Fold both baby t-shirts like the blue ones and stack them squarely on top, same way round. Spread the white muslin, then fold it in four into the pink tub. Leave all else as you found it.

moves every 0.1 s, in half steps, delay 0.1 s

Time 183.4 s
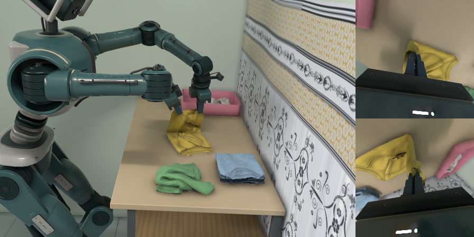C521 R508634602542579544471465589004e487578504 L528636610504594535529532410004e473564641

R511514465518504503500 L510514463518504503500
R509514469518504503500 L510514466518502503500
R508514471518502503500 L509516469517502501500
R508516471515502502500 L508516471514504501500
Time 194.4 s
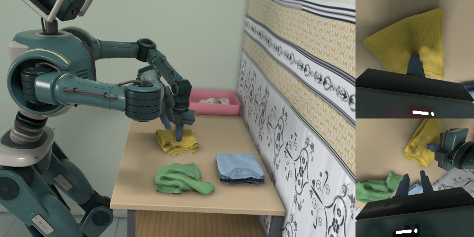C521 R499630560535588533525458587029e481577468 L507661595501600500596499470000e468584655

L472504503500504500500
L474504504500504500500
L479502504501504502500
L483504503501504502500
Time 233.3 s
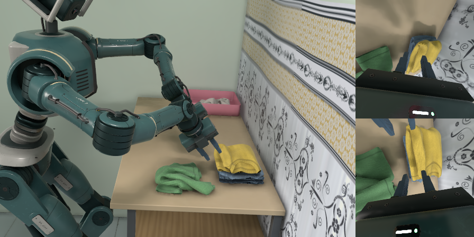C521 R535640527555578530580441507034e466590447 L532641554560580491580441506033e479574628

L496492500499500503500
hold
hold
hold
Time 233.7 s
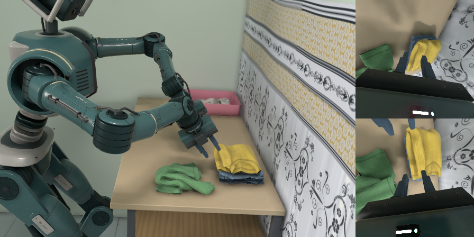C521 R534639527554579530581442506034e466588446 L531639554558581490581442506033e479573628

hold
R487496487498502508500 L498504497501498509500
R475492471493502516500 L494508494500496516500
R470490462492504517500 L490508492503494520500
R471494464493504519500 L490510492503494520500
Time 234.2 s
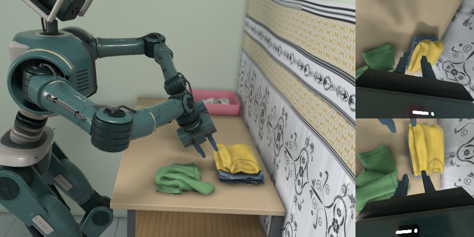C521 R531638523548583527585448507034e465587445 L530640554552585492585448508033e479573627

R470494467493504519500 L489510490502494518500
R470496467491504520500 L489510490500494519497e504502479
R472498470490504518500 L487510489500496519500e504502479
R473500472491504520500 L487512489503496520500
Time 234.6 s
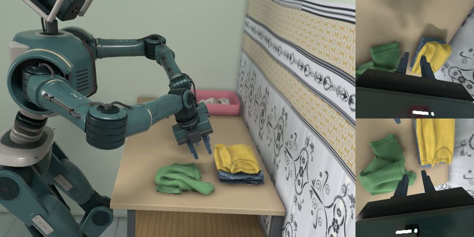C521 R524636516538590521591460507034e463584442 L528642551540591495591461511030e480574623

R473502472493504519500 L485514488503494520500
R474500473493504519500 L485514488500494519500
R475502475492504517500 L485514488500494519500
R476504480492504517497 L485512488503494520500
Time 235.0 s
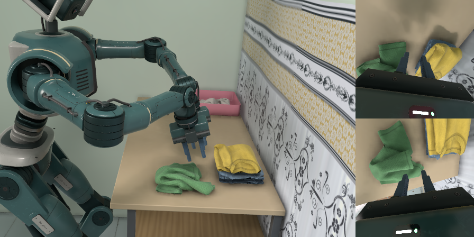C521 R519636510526595515596473506034e462582441 L525645549527596496595473514030e480576619

R475508478493504519500 L487512487503496520500
R478510479493504519497 L487512487502496518497
R478514479491504520500 L487512489500494519500
R477518481491502520500 L487512489500494519500
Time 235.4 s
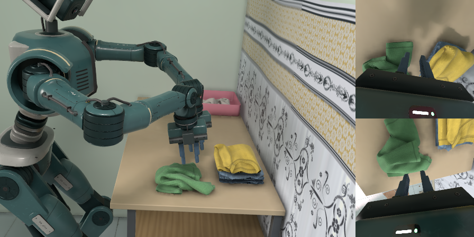C521 R514638506514599509599485504030e462582441 L522647546514599499597487518027e480579613

R478522483492504517500 L489510490502496518500
R479524485492504517497 L490508492502496518500
R479524485493504519500 L491508494503494520500
R482524485492504517500 L492508495502494518500
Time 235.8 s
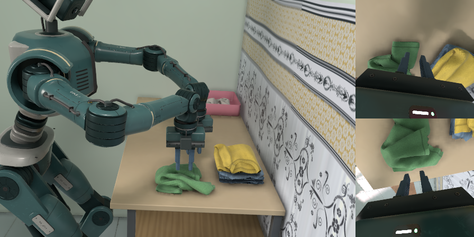C521 R509643502501600503600499502027e463582442 L520649545500600499598500521027e480582608

R489516490495502510500 L495504496500496512500
L499502498
hold
hold
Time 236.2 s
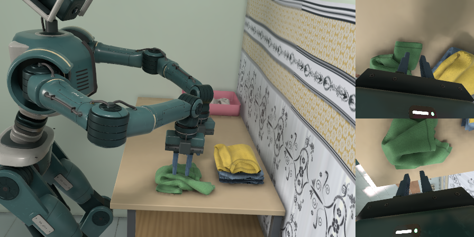C521 R507645501495600500600505501027e464583443 L519650544493600500597507524027e480584605

R501508497507506500500 L500504500
R500516493516510500503 L500510500500498500500
R500522488519512500500 L502516499
R499520491519512500500 L502518499500498500500
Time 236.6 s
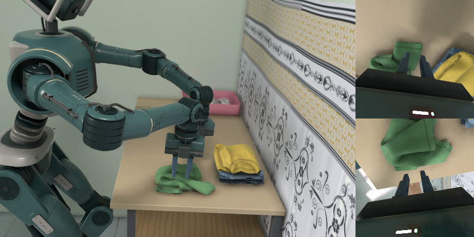C521 R507647500495600507600505497030e462584441 L519652544493600500597507525027e480584604

R499522494520514502500 L502518499499496498500
R500522496519512500500 L502520499
R499524498512508500500 L500522500
R500524500 L500524500500498500500
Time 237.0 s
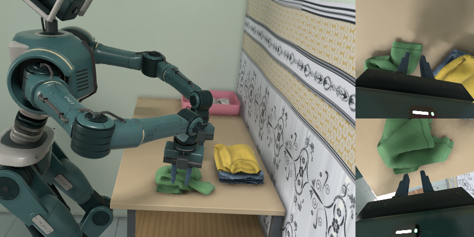C521 R507652499496598520599507489030e456587437 L519656544494600499596506526027e480587604

R499524503e501502502 L502522499498496501500e500506496
R500524504e505502504 L502520499
R500524504e505502504 L502518499500498500500
R499526505e502510503 L502520499500498500500
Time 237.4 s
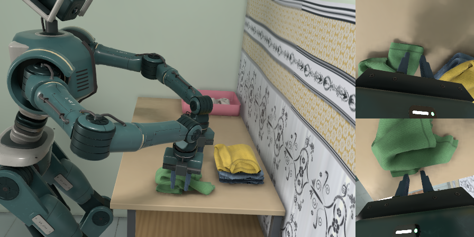C521 R507657499496598521599507488030e456588437 L520660544493600498596507528027e479588603

R498526508e502512503 L500518500499496498500
R499524510e506508506 L500514500
R500516507 L500508500500498500500
hold
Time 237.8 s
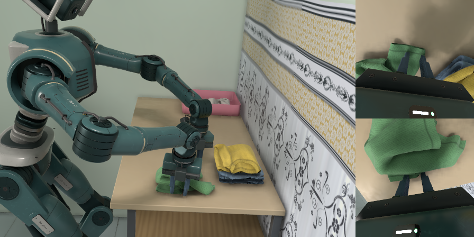C521 R507662501496598521599507488030e458590439 L520663543494600498595506530027e479590603

hold
R502504499
R502506499
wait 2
R498506501501500502495 L499506498500500500495
R497506499501500502490 L497506499500500500490
R496506500 L497506499
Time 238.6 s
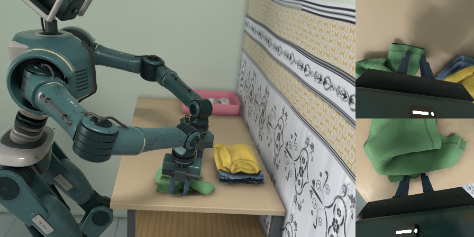C521 R507662501496598521599506488026e458590439 L519663543493600497595507530019e479590603

R491506501501498502492 L498506501502500499495
R488506500 L496506500
R488506500501500502496 L496506500502500499496
R489506502
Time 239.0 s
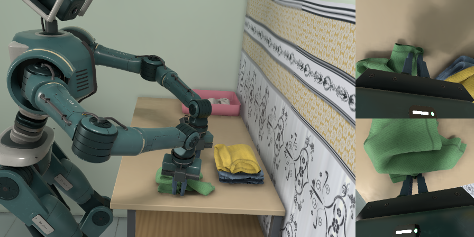C521 R506662501497598522599506489014e457590438 L519663543494600498595507530012e479590603

R489506502499500503497 L498506501500500500497
R489506502
R491504501499500503495 L497504499
R493504500 L496504500
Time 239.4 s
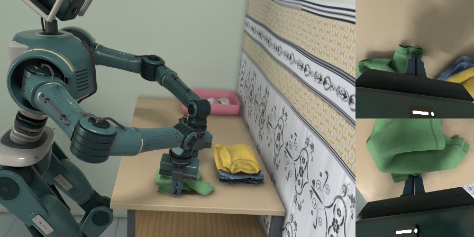C521 R505662501496598522599506489005e457590438 L518663543494600497595507530002e479590603

R493506500 L496504500
hold
hold
hold
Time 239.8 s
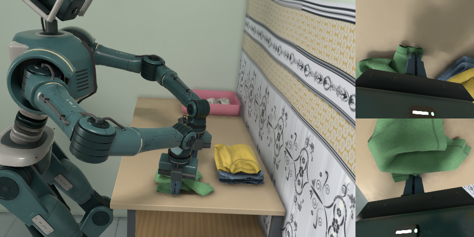C521 R504662502496598522599507489003e456590438 L518663543494600497595507530002e479590604

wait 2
R498492492502498499500 L499492503501502497500
R498480485502498496500 L497480507500506496500
R501470483 L497470511499508494500
R502466487502498496500 L497466514496508493500
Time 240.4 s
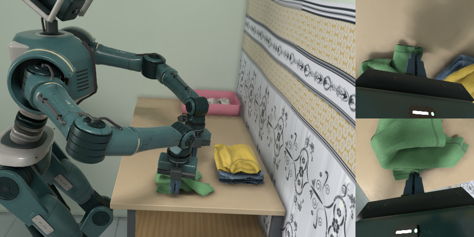C521 R504660500497597523599505489003e454589436 L517660543496600497596505528002e480589606

R504464491502498496500 L499464517496508493500
R503466493502498496500 L497464518496508493500
R503464498503498493500 L496462524498508492500
R504462502503498489500 L495460531495506489500
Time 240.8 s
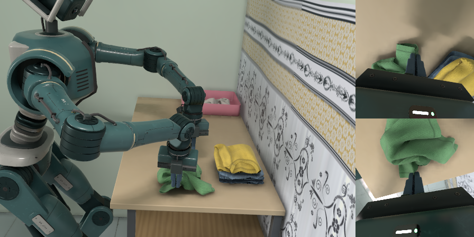C521 R504653498500597524600503491003e452587434 L517652547501600494598500522002e480584614

R502460503502498487500 L495460538494504490500e495468564
R503458505503498489500 L493460546494504490500
R504456507503498489500 L493458554494506490500
R504458507503498489500 L492458559494506490500
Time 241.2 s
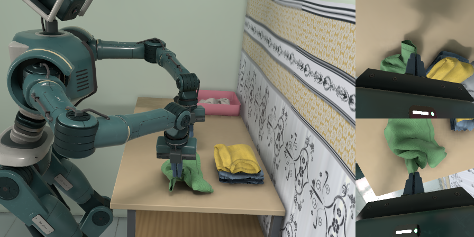C521 R505644499507596526600494492003e449585432 L515644555509599490598493519002e479578626

R504456510503498489500 L492456564494506487500
R505454509504498488500 L491456562494506487500
R504454510503498489500 L492454564494506490500
R505454511503498489500 L489454563494504490500e462480572
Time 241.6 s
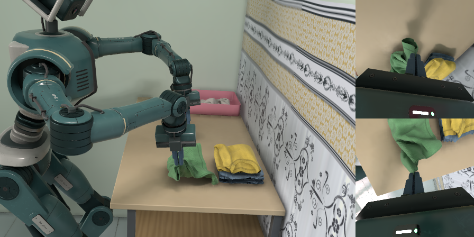C521 R506635500515595528599486493003e447582431 L514635568517597485598485515002e474574643

R503454512503498489500 L492454559494504490500e459476567
R503454512502498487500 L492454556495506489500
R503454512502498487500 L492456552495506489500
R504456514503500489500 L493456546495504489500
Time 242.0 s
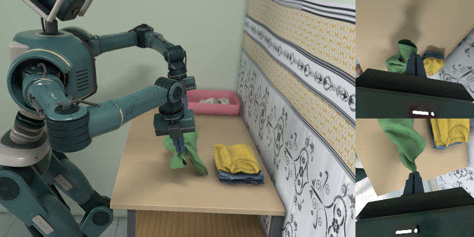C521 R507625503523593530597478494003e446580430 L512625581524595480597478512002e466570657

R502472511 L494472529499502494500
R500490504501500497500
hold
hold
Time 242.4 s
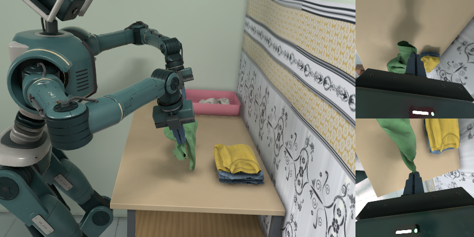C521 R507620505527591531596474494003e446579430 L511620586528594478596474511002e460568664

hold
hold
hold
hold
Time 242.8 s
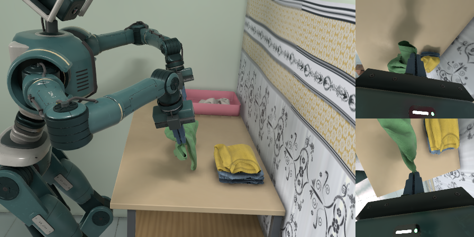C521 R507620505527591531596474494003e446579430 L511620586528594479596474511002e460568663

hold
hold
hold
hold
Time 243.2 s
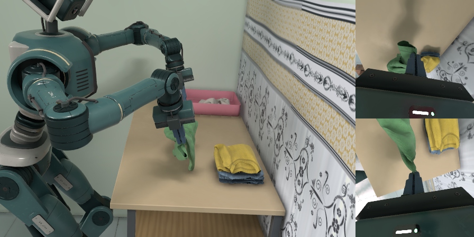C521 R507620505527591531596474494003e446579430 L511620586528594479596474511002e460568663

hold
hold
hold
hold
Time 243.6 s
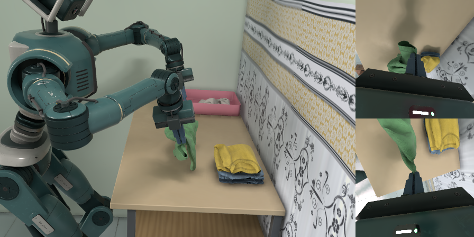C521 R507620505527591531596474494003e446579430 L511620586528594479596474511002e460568663

hold
hold
hold
hold
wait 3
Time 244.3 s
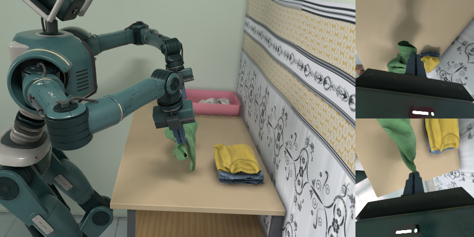C521 R507620505527591531596474494003e446579430 L511620586528594479596474511002e460568663

hold
hold
R499502503503498501500 L498472501495502496500
R500506507507498500500 L498444501491504494500
R499506510512498500500 L498430501489504493500
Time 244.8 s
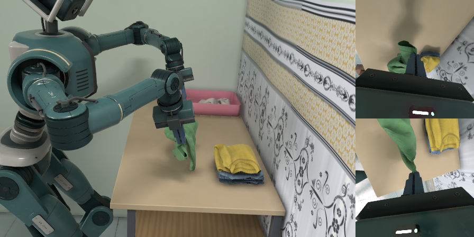C521 R507620505526591531596474494003e446579430 L511618586529593477596473511002e460568664

R500506512512498500500 L497432499489504493500
R499506514510496501500 L497434499489504493500
R499506517510496501500 L496436500489504493500e483480510
R499506517512498500500 L496436500487504494500
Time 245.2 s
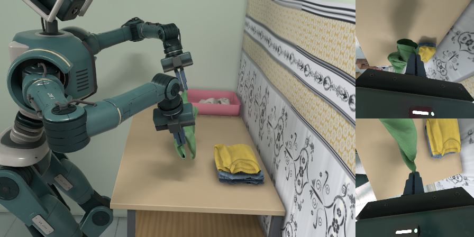C521 R507622508525588540597475494003e445581429 L511602586533589468594468510002e455564668

R499504517511498498500 L497436499487504494500
R498506520509498499500 L497438499490504495500
R499506522510496501500 L497440499490504495500
R500506523510496501500e507498503 L497442499489504493500
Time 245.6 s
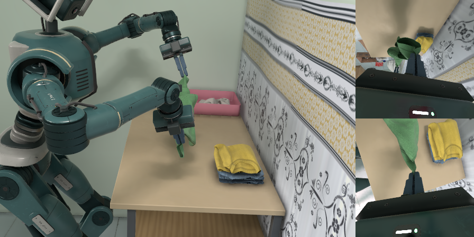C521 R507623511525586546597475494003e445581429 L510591586536585461593466511002e453562669

R500504523512498500500 L497442499489504493500
R500504526512498500500 L496442498489504493500
R499506529513498502500 L496442493488502496500e492486502
R500504535515496502500 L496440486486502497500e495482499
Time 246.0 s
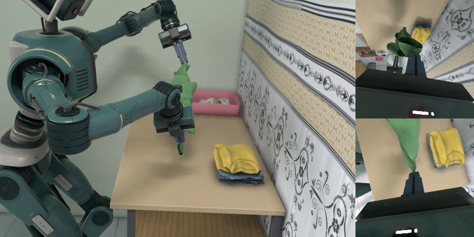C521 R506624516523582553597476494003e446582430 L509578585539579453592462511002e451560671

R500504538515496502500 L497438480486502497500
R499506540514498501500 L496440474488502496500
R500506542514498501500 L497442472487500494500
R498504543514498501500 L496444467487500494500
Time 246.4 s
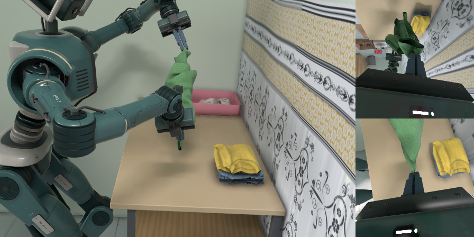C521 R506625524521576561597479494003e449584432 L509566582540574446591461513002e451557669

R499502545514498501500 L495446465488502496500
R499504545514498501500 L496450463488502496500
R500504542515498502500 L496454463485502495500
R499502540515498502500 L496460463485502495500e506486487
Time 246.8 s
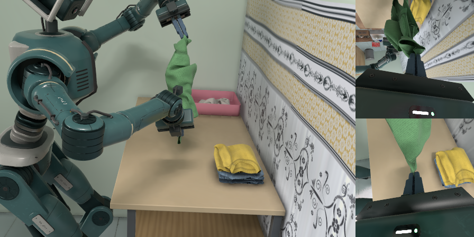C521 R506626534519569570598480493003e453588435 L508553573542566438589458517002e454553665

R500500538513498502500 L494466464488502496500
R499500536513498502500 L494470464491502496500
R500500535510498501500 L494474464490502499500
R501500532510498501500 L493476462490502499500
